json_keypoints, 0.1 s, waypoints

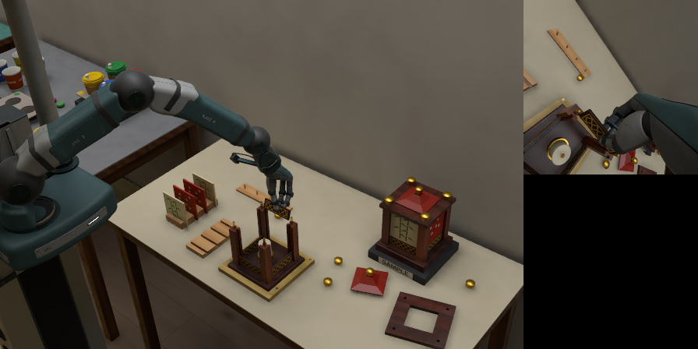R 370 554 191, 20 -32 -93, 3 95 -32, 2, tips 16 37 125, 24 55 125, 7 54 126. Base. Camera 1358 -516 1361, -57 58 -59, 75 66 -7
{"arm": {"points": [346.2, 591.7, 302.1, 369.9, 543.3, 194.4, 370.5, 564.5, 187.3], "thumb": [15.9, 37.4, 124.6], "index": [23.8, 55.1, 125.4], "middle": [6.9, 54.4, 125.7]}, "base": [0.0, 0.0, 0.000]}

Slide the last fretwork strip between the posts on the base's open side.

{"arm": {"points": [345.1, 595.1, 299.5, 368.7, 546.0, 192.2, 369.1, 564.8, 185.5], "thumb": [15.4, 42.9, 123.4], "index": [23.5, 53.1, 124.8], "middle": [6.6, 51.6, 124.5]}, "base": [-0.5, 0.0, 0.000]}
